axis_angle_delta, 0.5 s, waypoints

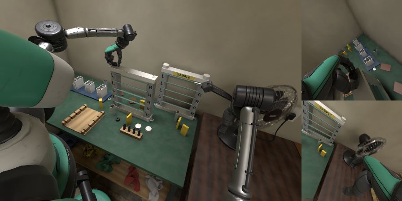R 599 -174 361, 1 -3 -100, 96 27 1, 66, tips 15 6 125, 23 87 126, 6 87 126, -10 40 66, -21 39 60. L 477 499 341, 1 0 -100, 56 -83 1, 34, tips 15 -22 124, 24 -71 125, 6 -71 125, -10 -40 66, -21 -39 60. Base. Camera 159 -281 721, 50 61 -62, 82 -57 10

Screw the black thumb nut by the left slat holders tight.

right position: 0.0 0.0 0.0; rotation: -0.30 -0.95 0.01 0.3; gripper: 6.5; thumb: 0.0 0.0 0.0; index: 0.0 0.0 0.0; middle: 0.0 0.0 0.0; ring: 0.0 0.0 -0.1; little: 0.0 0.0 0.0
left position: 0.0 0.0 -0.1; rotation: 0.01 -0.01 -1.00 12.7; gripper: 2.4; thumb: 0.0 -0.5 0.0; index: 0.0 0.4 0.0; middle: 0.0 0.5 0.0; ring: 0.0 0.0 0.0; little: 0.0 0.0 -0.1
base: 0.0 0.0 0.0
